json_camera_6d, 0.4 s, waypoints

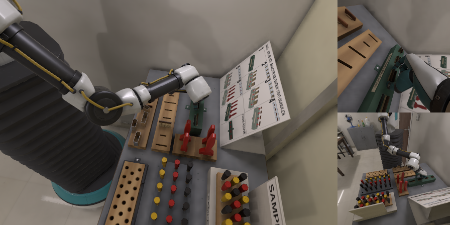R 127 -44 850, 12 60 79, 17 -80 58, 27, tips 16 18 124, 16 75 125, 7 45 62, -10 42 56, -22 42 51. Base. Camera 704, 3 -58 -81
{"arm": {"position": [0.127, -0.044, 0.850], "rotation": [-0.979, -0.066, 0.195, 0.169, -0.800, 0.576], "gripper": 0.027, "thumb": [0.016, 0.018, 0.124], "index": [0.016, 0.075, 0.125], "middle": [0.007, 0.045, 0.062], "ring": [-0.010, 0.042, 0.056], "little": [-0.022, 0.042, 0.051]}, "base": [0.000, 0.000, 0.000]}

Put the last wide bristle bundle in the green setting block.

{"arm": {"position": [0.126, -0.054, 0.833], "rotation": [-0.973, -0.091, 0.211, 0.199, -0.794, 0.574], "gripper": 0.043, "thumb": [0.016, 0.007, 0.124], "index": [0.016, 0.086, 0.125], "middle": [0.007, 0.045, 0.069], "ring": [-0.010, 0.040, 0.061], "little": [-0.021, 0.039, 0.055]}, "base": [0.000, 0.000, 0.000]}
